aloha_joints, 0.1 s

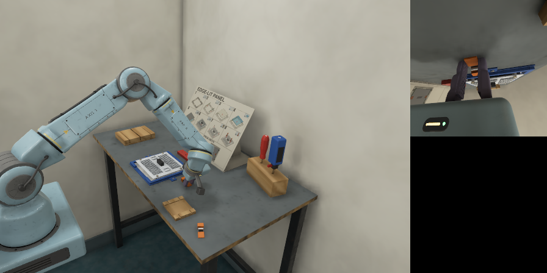R joints -11 58 -29 95 -98 -68 53, 604 10 815, -2 42 -91, -100 -2 1, 19. Torso joints 529. Base. Camera 71 -796 1481, 55 72 -43, 81 -59 4
[-0.194, 1.017, -0.503, 1.652, -1.713, -1.180, 0.919, 0.26, 0.529, 0.000, 0.000, 0.000]

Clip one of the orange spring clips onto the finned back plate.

[-0.195, 1.012, -0.505, 1.653, -1.715, -1.183, 0.923, 0.00, 0.530, 0.000, 0.000, 0.000]
